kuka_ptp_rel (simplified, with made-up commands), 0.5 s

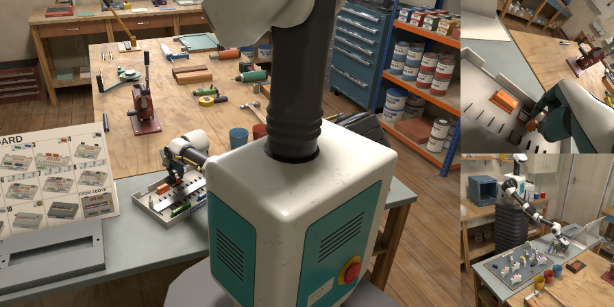R joints 49 -1 34 0 -41 -9, 695 -217 31, 8 -8 -99, 99 14 7, 0, tips -1 40 121, 19 51 123, 6 45 62, -10 43 56, -22 42 51. Torso joints 454. Base. Camera -277 308 812, 66 -52 -53, -62 -78 -1

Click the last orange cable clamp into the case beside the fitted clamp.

PTP_REL {A1 -0.45, A2 -0.04, A3 1.52, A4 -0.08, A5 -1.04, A6 0.05}
